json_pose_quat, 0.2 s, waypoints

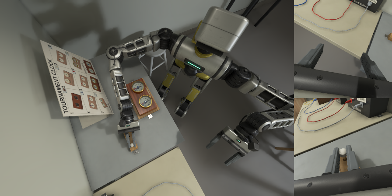R 627 -52 848, 67 66 -34, 70 -71 0, 16. L 444 296 954, 81 -13 -58, -17 -99 0, 87. Base. Camera 591 1 1578, -29 -17 -94, -55 83 2
{"right": {"position": [0.627, -0.052, 0.848], "rotation": [0.217, -0.756, -0.313, -0.533], "gripper": 0.016}, "left": {"position": [0.444, 0.296, 0.954], "rotation": [0.036, 0.884, -0.075, 0.459], "gripper": 0.087}, "base": [0.000, 0.000, 0.000]}

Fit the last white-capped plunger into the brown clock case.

{"right": {"position": [0.626, -0.053, 0.862], "rotation": [0.217, -0.759, -0.310, -0.530], "gripper": 0.010}}
